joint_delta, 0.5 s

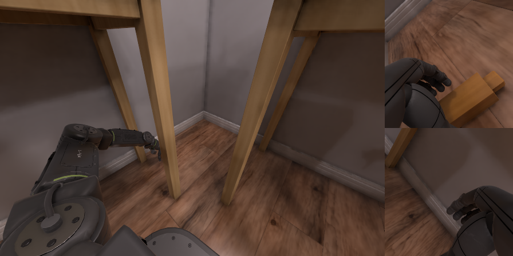R joints 66 77 -45 113 72 -72 29, 518 -350 398, 14 1 -99, 99 9 14, 66, tips 13 0 104, 17 79 106, 4 79 105, -11 79 102, -23 77 91. L joints 77 72 -117 71 137 -25 -47, 491 488 74, -7 -8 -99, -97 26 5, 67, tips 13 0 104, 18 -79 105, 4 -79 105, -11 -79 102, -24 -80 90. Torso joints 9. Base. Head 33 36. Camera 125 48 695, 68 44 -59, 54 -84 0

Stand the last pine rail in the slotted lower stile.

R500500500500500500500501t500499500i500500500m500500500r500501500l499503499 L449473551457557510441500t500500500r500500500l500501500 B500500500 E500500
